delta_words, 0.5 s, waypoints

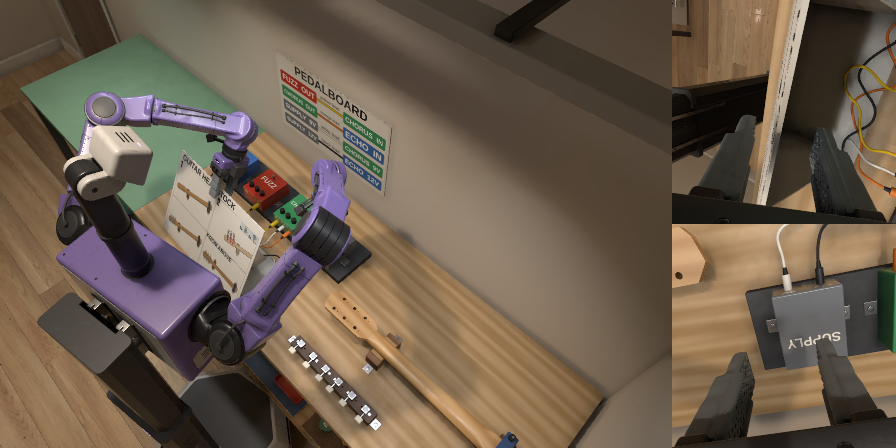R -24 1138 848, 0 100 1, -69 0 72, 50. L -341 1116 957, -38 86 -34, 64 50 58, 44. Base. Camera 2214, 0 80 60, 100 1 0

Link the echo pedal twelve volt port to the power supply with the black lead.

R right 0 tipaway 0 L right 31 up 65 away 28 tipaway 0 B500500500
